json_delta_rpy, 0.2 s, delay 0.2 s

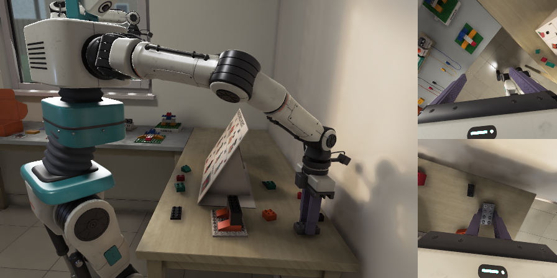R 387 -626 19, 0 0 -100, -66 -75 0, 30. L 436 339 396, 0 0 -100, 0 -100 0, 128. Base. Camera -270 -864 445, 69 67 -27, 70 -72 3

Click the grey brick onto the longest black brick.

{"right": {"position": {"x": -13.3, "y": 18.1, "z": 24.4}, "rotation": {"roll": 0.1, "pitch": 0.2, "yaw": -12.8}, "grip": 0.00}}
